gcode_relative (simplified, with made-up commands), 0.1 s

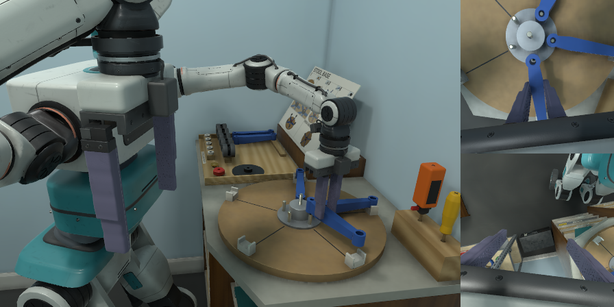R 300 -330 1123, 0 0 -100, 0 100 0, 128. L 555 108 880, 0 0 -100, 79 62 0, 25. Base. Camera 481 -667 1350, -20 90 -39, 98 22 0

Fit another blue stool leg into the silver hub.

T2 G91 G1 X-0.6 Y0.7 Z-0.4 A0.0 B0.0 C0.0 S0.4
